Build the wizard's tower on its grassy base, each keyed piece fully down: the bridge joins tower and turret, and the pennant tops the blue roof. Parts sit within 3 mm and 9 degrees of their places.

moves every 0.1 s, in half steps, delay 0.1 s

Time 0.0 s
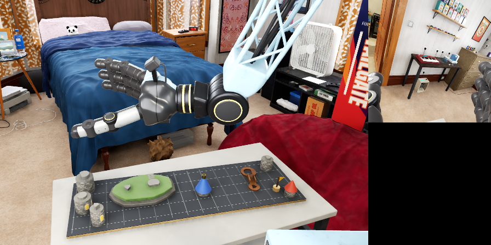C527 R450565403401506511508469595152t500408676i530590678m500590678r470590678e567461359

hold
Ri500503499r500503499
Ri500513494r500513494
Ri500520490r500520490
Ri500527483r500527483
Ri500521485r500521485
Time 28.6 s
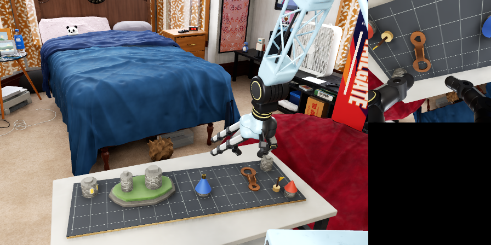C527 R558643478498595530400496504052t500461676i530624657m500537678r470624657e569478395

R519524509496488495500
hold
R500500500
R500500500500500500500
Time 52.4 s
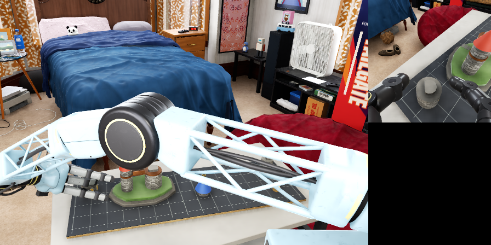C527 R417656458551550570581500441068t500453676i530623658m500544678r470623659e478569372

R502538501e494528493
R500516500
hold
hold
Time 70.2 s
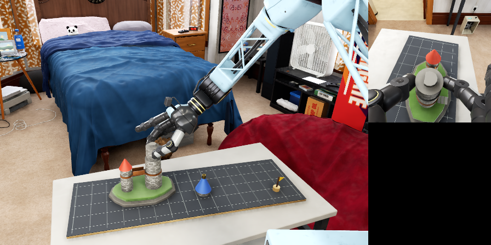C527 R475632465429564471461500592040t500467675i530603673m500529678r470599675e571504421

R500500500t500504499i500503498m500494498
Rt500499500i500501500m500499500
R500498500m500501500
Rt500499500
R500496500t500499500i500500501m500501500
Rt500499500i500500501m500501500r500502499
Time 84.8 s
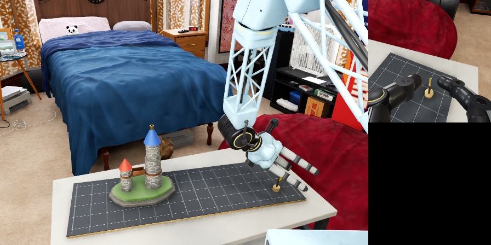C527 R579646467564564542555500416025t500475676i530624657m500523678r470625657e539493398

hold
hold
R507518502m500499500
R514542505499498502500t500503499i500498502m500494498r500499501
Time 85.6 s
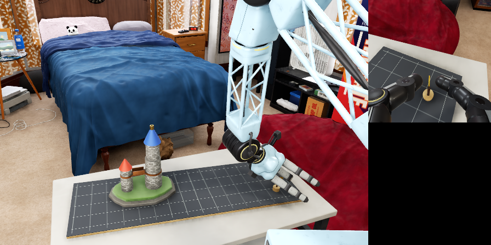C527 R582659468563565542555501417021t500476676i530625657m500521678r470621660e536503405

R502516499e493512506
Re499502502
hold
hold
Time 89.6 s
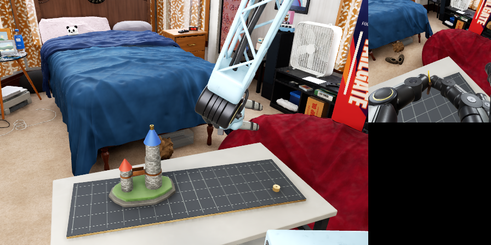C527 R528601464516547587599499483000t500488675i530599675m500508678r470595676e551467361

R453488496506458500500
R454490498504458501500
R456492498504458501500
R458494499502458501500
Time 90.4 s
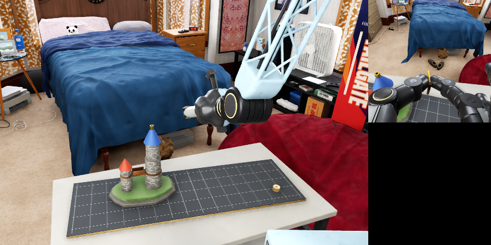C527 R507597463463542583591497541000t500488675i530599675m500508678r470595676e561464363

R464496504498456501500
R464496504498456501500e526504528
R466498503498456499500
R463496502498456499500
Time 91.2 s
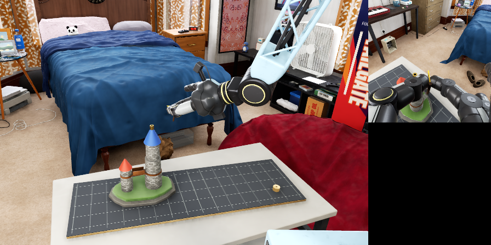C527 R490595463424545547551497586000t500488675i530599675m500508678r470595676e571466374

R467498509498458492500
R467500509498458492500e501522541
R467500507498458492500
R467502507498458492500
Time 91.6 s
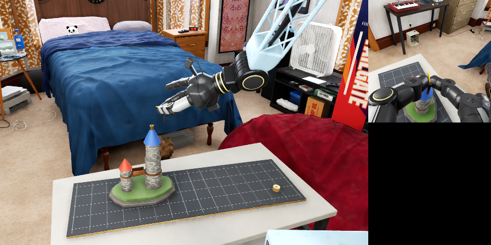C527 R483595463417550522524496597000t500488675i530599675m500508678r470595676e574470382

R467502507499460490500
R466502505499460490500
R468504503499462490500
R476506504500470492500
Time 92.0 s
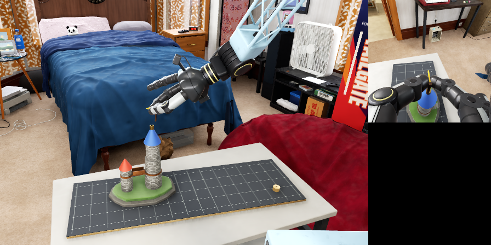C527 R476596464418557498494496600000t500488675i530599675m500508678r470595676e571475390

R485506504500480494500
hold
hold
hold
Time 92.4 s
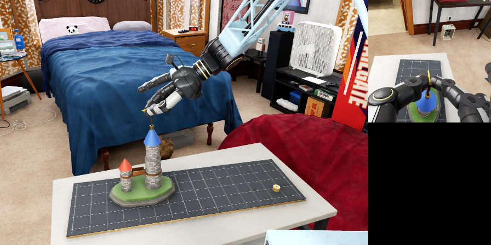C527 R473597464421560488482496598000t500488675i530599675m500508678r470595676e567479395

hold
R498506501504502501500
R500510500
R500508500502502501500
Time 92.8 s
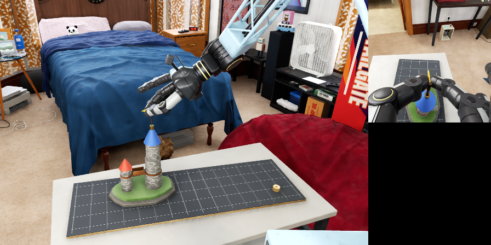C527 R473598464421560489483495598000t500488675i530599675m500508678r470595676e567479395

R501504502
R500504500
hold
hold
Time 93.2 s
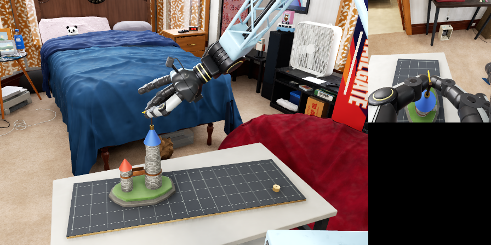C527 R473599464420559490483494598000t500488675i530599675m500508678r470595676e567479395

hold
R500502500
R500504500
R500506500
R500506500
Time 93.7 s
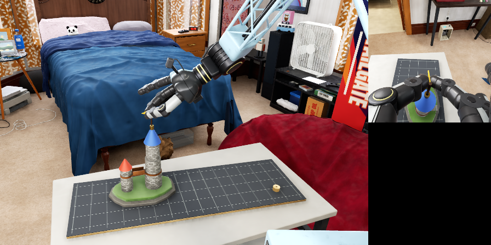C527 R473600464420559490483494598000t500488675i530599675m500508678r470595676e567480395

R500508500
R500512500
R502514499
R502512499
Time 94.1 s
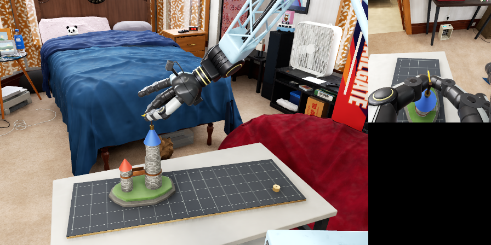C527 R473602464420559490483494598000t500488675i530599675m500508678r470595676e566481396

R500506500
R500502500
hold
hold
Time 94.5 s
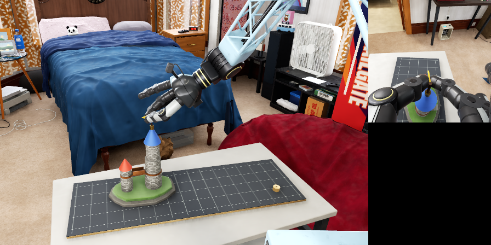C527 R473603464420559490483494598000t500488675i530599675m500508678r470595676e566481397

Rt500504498m500494497
Rt500499500m500499500
Rm500501500
Rt500499500
Rt500499500m500501500
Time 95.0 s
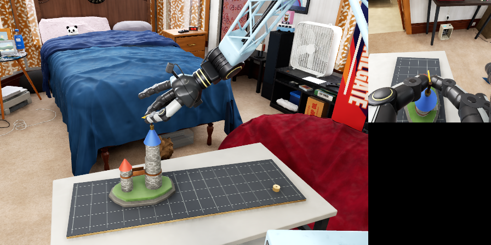C527 R473603464420559490483494598000t500487675i530599675m500509678r470595676e566481397

Rt500499500i500502499m500501500r500502499
Rt500495500i500503498m500505500r500504498
Rt500491500i500514492m500509499r500516491
Rt500489500i500515490m500511500r500520488
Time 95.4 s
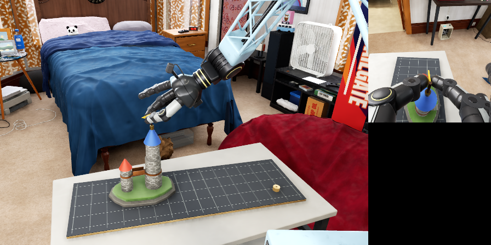C527 R473603464420559490483494598003t500485676i530601674m500512678r470596675e566481397

Rt500493500i500513491m500508500
Ri500506495r500511493
Ri500507495r500508495
R504496501i500507495r500507495
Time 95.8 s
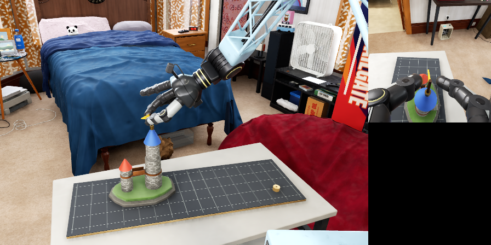C527 R473603464420559490483494598023t500476676i530613666m500522678r470616663e566481397

R513488503i500505496r500505496
R526466503i500505495
R538440502
R551426498i500505496
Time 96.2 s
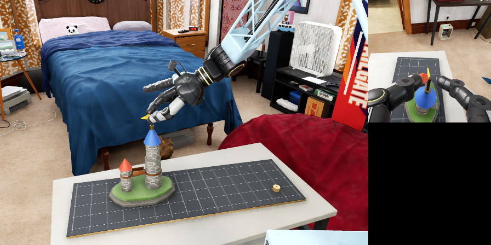C527 R475600465420559490483494598023t500476676i530619662m500522678r470624658e568480396

R562428493i500508493
R574440490
R581452486i500504496
R577466485
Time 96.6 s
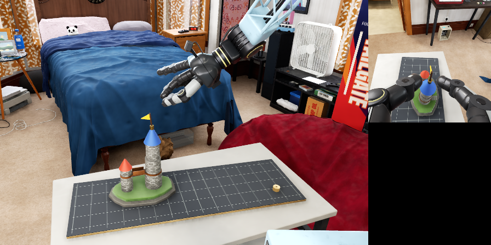C527 R488586464420559491484494598023t500476676i530624658m500522678r470625657e574472386

R562480485
R539492489i500503497
R517498495i500503497
hold
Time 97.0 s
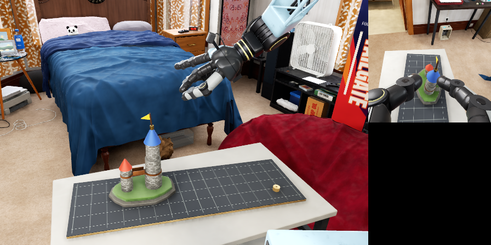C527 R501581460420559491484494598023t500476676i530621660m500522678r470625657e579467379

hold
hold
Ri500503497
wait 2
Ri500503497
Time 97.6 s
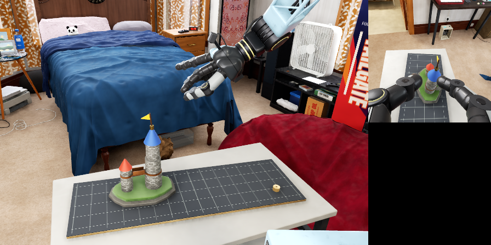C527 R502581460420559490483494598023t500476676i530619662m500522678r470625657e579467379

hold
Ri500503497
Ri500503497
Ri500503497
Ri500503497
hold
Ri500505496
Ri500506495
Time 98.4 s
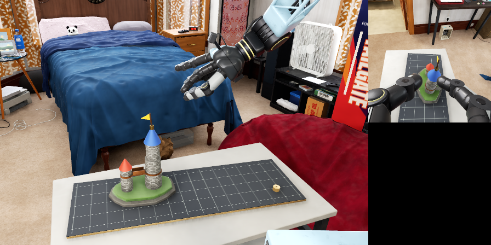C527 R502581460420559490483494598023t500476676i530616665m500522678r470625657e579467379

Ri500505496
Ri500505496
Ri500505496
Ri500505496
hold
hold
Ri500502498
done
